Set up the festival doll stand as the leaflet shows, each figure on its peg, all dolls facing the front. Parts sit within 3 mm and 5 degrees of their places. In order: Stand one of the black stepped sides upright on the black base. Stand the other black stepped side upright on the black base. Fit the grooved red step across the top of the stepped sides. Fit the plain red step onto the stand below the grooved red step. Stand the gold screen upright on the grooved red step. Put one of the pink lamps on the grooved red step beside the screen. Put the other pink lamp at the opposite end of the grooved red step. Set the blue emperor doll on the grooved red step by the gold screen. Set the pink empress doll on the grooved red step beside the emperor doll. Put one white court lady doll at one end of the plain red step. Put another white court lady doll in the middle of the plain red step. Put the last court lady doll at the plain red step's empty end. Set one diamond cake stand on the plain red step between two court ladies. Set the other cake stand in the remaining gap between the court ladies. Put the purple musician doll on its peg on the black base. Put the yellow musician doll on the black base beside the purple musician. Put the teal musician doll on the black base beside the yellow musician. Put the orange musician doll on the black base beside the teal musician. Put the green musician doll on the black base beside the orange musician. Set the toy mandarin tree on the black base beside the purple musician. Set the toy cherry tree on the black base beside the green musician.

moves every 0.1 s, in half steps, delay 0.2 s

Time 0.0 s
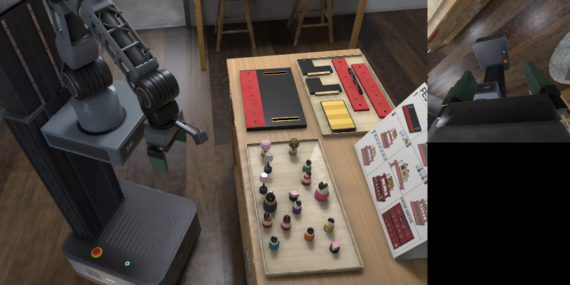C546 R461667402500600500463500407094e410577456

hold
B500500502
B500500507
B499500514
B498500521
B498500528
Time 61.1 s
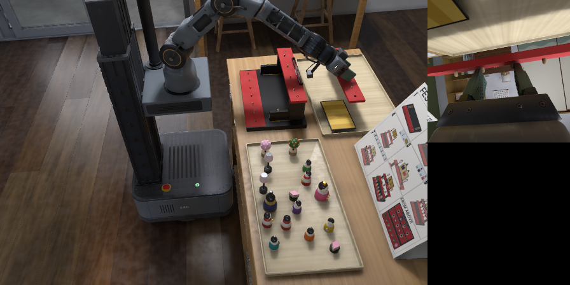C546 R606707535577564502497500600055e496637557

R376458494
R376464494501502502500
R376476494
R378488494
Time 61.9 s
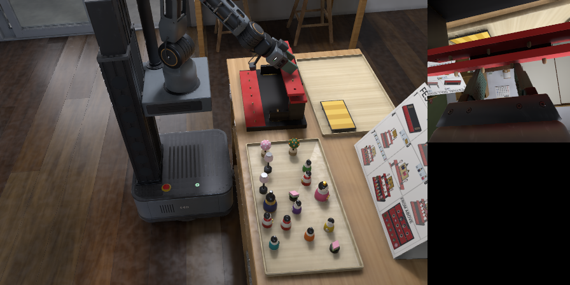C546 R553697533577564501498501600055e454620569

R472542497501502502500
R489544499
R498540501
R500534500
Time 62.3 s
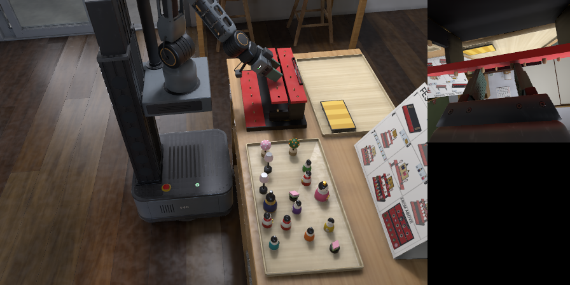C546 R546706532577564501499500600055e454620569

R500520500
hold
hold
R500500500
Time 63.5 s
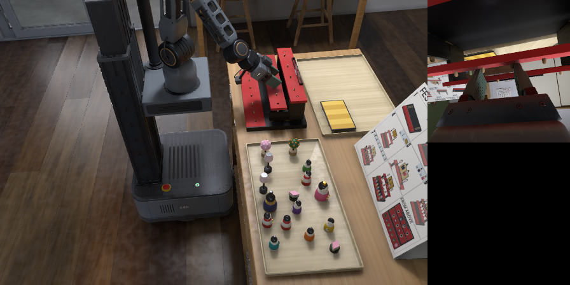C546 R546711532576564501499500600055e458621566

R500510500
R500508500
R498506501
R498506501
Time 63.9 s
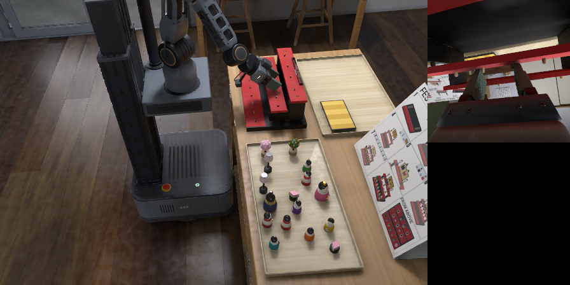C546 R546714532577563501498500600055e460621565

R500508500
R500508500
R500508500
R500506500
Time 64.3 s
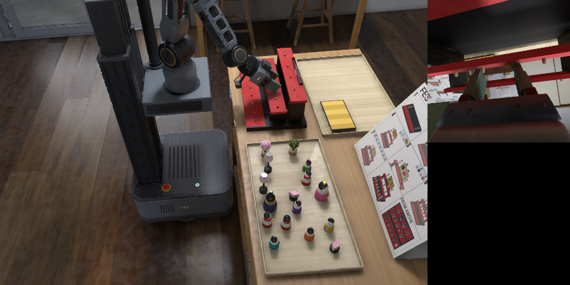C546 R546715532578563501498500600055e461621564

R500506500
R500506500
hold
hold
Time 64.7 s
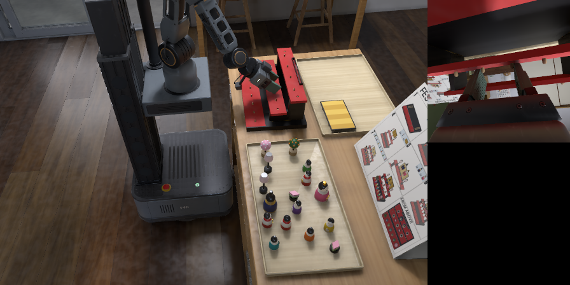C546 R546717532577563501498500600055e462622563

R500500500
hold
hold
hold
R500500500500500500510
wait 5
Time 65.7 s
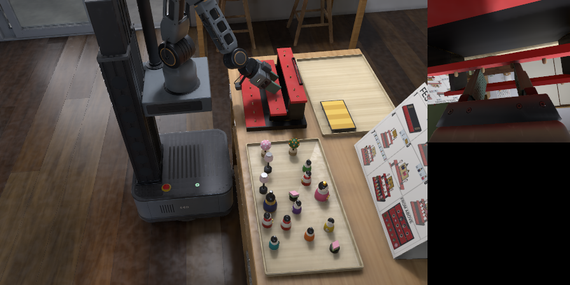C546 R546717532578563501498500600062e462622563

R500498500
R500492500498498501500
R498486501496492499500
R494478502487480497500
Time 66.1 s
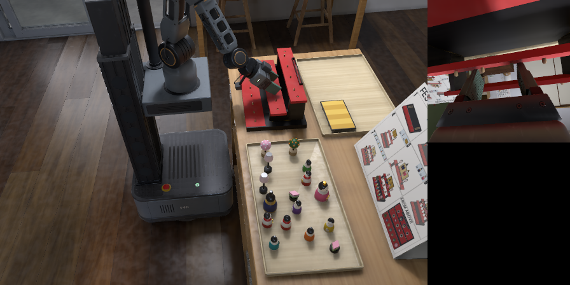C546 R546717532577563501498501600065e462622563

R490476503478466496500
R485476506467448492500
R481478507459436493495
R479480508452430492500
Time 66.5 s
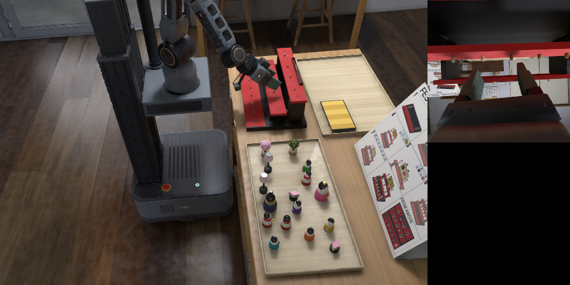C546 R543711533578561511472518594065e458621565

R479482508452428490500
R477482508452428492500
R477482508452428492500
R475482509453428494500
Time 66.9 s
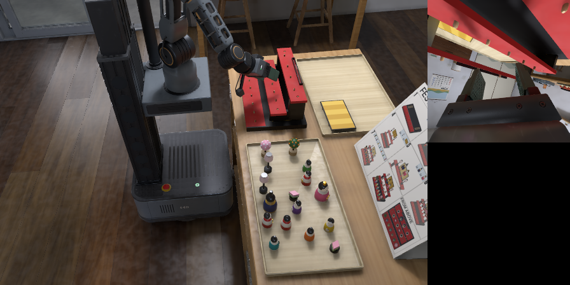C546 R539708534573563527436547561060e457621565

R474484505455428495500
R474484505455428495500
R474484505456428497500
R474484503456430499500
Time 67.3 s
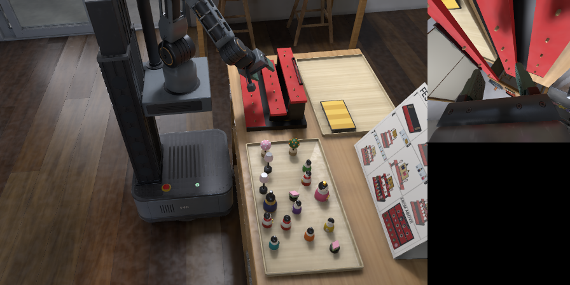C546 R533704536557573539421562500060e456621566

R473484501457432501500
R473484501458432505500
R473484501458432507500
R475484499459434509500
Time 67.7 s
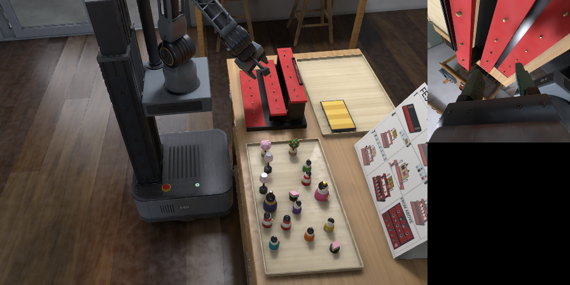C546 R527700536536586537438551440060e454620569

R475484499459436511500
R475484499460440515500
R477484498463444516500
R481484497471456514500
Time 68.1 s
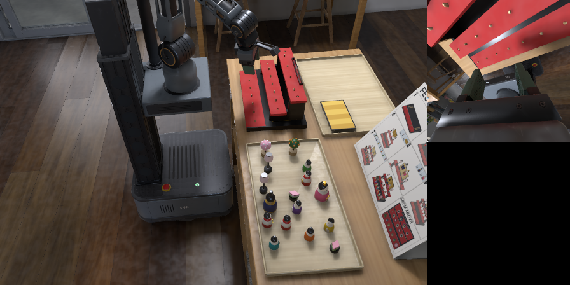C546 R521696536512598517480519404060e449620572

R485484498478468512500
R491486498488482508500
R498490499495492503500
hold
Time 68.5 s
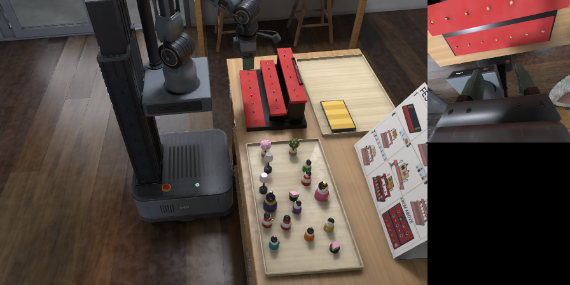C546 R517693535501600501505501400060e446620574

R500498500
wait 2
B500500499
B497500494
B491500485
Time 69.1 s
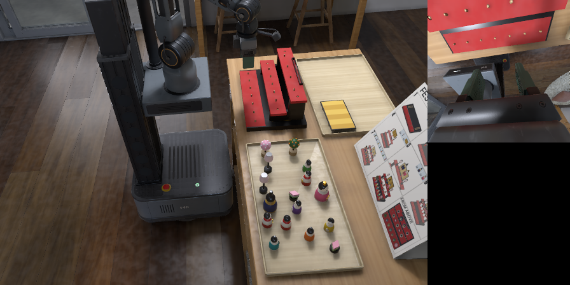C546 R517692535500600500506500400060e446620574

B485500474
R498500499 B480501464
B475501456
B470501449
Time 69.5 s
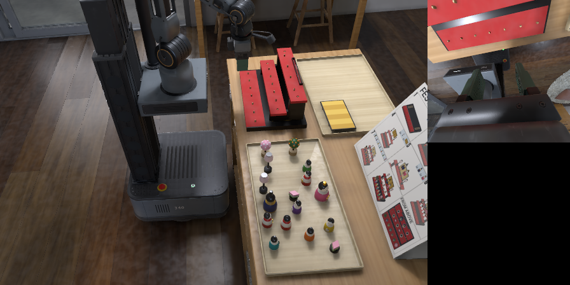C546 R511692531500600500501500400060e442620573

B465502442
B462502434
B459503430
R500500500 B456503427
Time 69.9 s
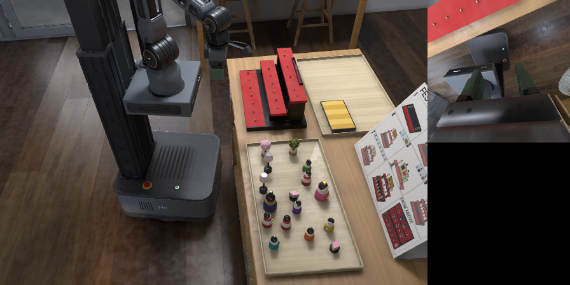C546 R489692519500600500484500401060e429620573

B455503424
B454503423
R500500500 B454504421
B454504422
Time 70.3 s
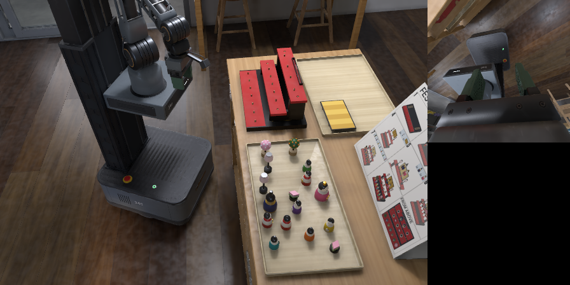C546 R456692509500600500462500407060e411620575

B455503426
B457503430
B461503433
B464503438
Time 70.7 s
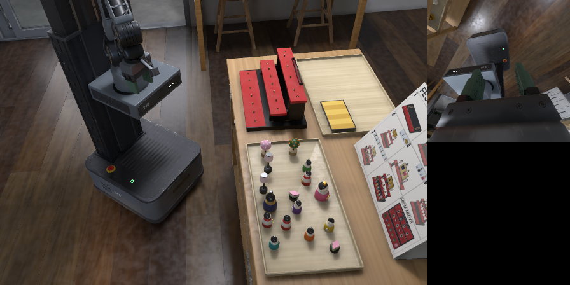C546 R420692507501600500441500419060e392620582

B468502447
B472502455
R502500499 B477502462
R502500499 B482501471
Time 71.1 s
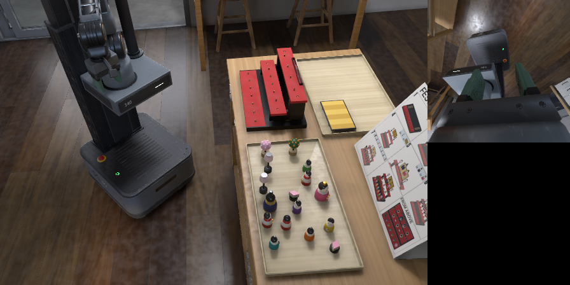C546 R393692511501600500427500431060e379620590

B488501481
R502500499 B494501489
R502500499 B501501493
B509501489
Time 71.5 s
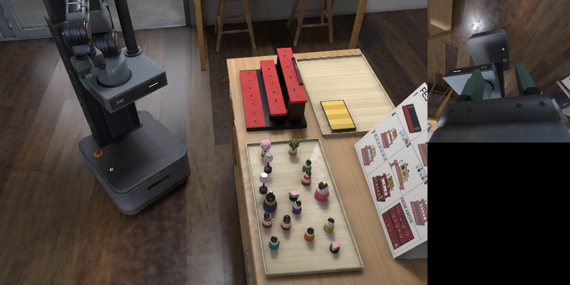C546 R382692515501600500422500437060e373620596

B518500478
B528500464
R499500498 B537499454
B544498445
